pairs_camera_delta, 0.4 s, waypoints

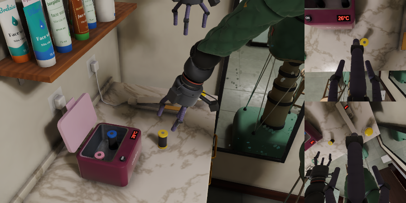R 125 -251 905, 0 82 57, 26 -55 79, 102. L 59 54 820, -32 72 62, -18 -69 70, 65. Camera 677, 0 -82 -57

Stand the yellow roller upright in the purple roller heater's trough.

R: position x=+0 y=+0 z=+0 | L: position x=+1 y=+26 z=+76 rotation rx=+0.9 ry=-3.2 rz=+0.2
